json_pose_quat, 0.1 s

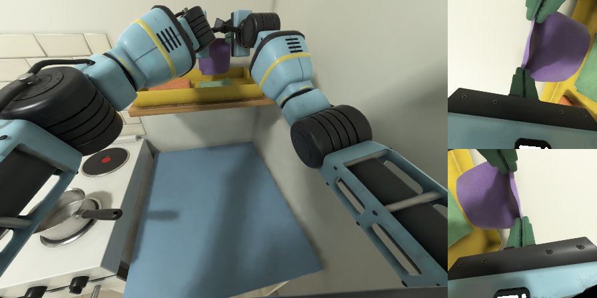R 819 -54 1366, 94 32 -13, 12 3 99, 3. L 808 42 1364, 99 1 -13, -13 -1 -99, 3. Base. Head -3 40. Camera 149 -4 1408, 76 -4 -64, -5 -100 0
{"right": {"position": [0.819, -0.054, 1.366], "rotation": [0.382, 0.440, 0.608, 0.539], "gripper": 0.003}, "left": {"position": [0.808, 0.042, 1.364], "rotation": [0.466, -0.539, 0.525, -0.465], "gripper": 0.003}, "base": [0.000, 0.000, 0.000], "head": [-0.048, 0.700]}

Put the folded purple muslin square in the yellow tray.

{"right": {"position": [0.821, -0.054, 1.361], "rotation": [0.384, 0.438, 0.607, 0.541]}, "left": {"position": [0.810, 0.043, 1.359], "rotation": [0.468, -0.537, 0.523, -0.468], "gripper": 0.000}}
